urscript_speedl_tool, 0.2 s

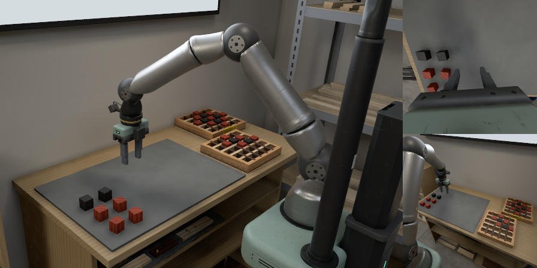R -185 598 1138, 0 100 0, 59 0 81, 48. Camera 1530, 3 40 91, 100 -6 0

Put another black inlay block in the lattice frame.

speedl(in_tool([0.049, -0.214, 0.035, -0.01, 0.00, -0.07]), a=5)
rq_move(144)
